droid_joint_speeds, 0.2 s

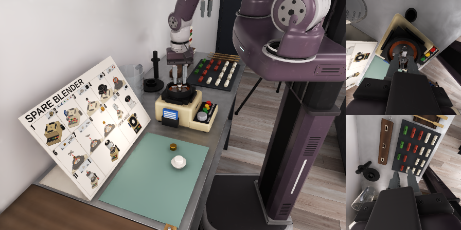R joints 62 15 18 118 0 29 21, 212 -473 313, 0 0 -100, -99 -12 0, 22. L joints -41 21 61 71 0 26 -43, 341 -55 173, 0 0 -100, -99 -10 0, 25. Torso joints 827. Base. Camera 348 817 632, 2 -81 -58, -100 -2 -1

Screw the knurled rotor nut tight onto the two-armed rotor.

[-0.01, 0.00, 0.00, 0.00, 0.00, 0.00, 0.01, 0.76, 0.16, -0.31, 0.02, 0.25, 0.01, 0.05, 0.40, 0.74, 0.000, 0.000, 0.000, 0.00]
